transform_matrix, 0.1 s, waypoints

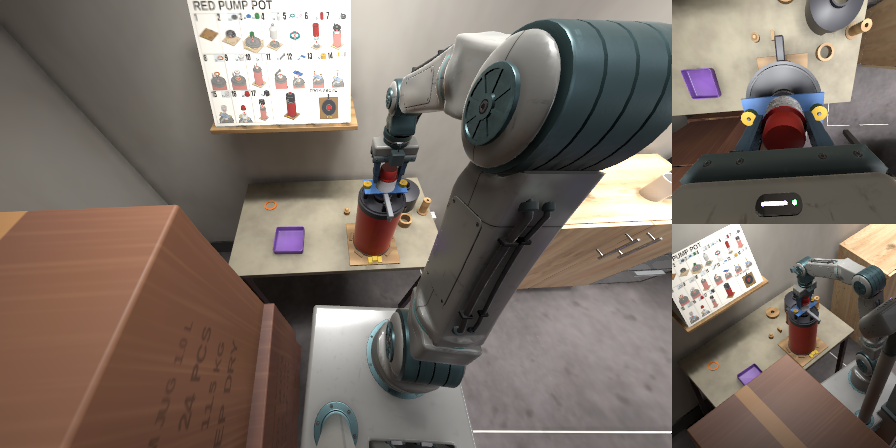R 494 23 1060, -1 0 -100, 9 -100 0, 57. Base. Head 2 54. Camera -4 153 1513, 58 2 -81, 4 -100 0
matrix: 0.996 0.092 -0.008 0.494 0.092 -0.996 0.001 0.023 -0.008 -0.002 -1.000 1.060; gripper: 0.057
base: 0.000 0.000 0.000
head: 0.038 0.948

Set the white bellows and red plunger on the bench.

matrix: 0.996 0.094 -0.005 0.494 0.094 -0.996 0.005 0.023 -0.004 -0.005 -1.000 1.091; gripper: 0.054
base: 0.001 0.000 0.001
head: 0.022 0.940
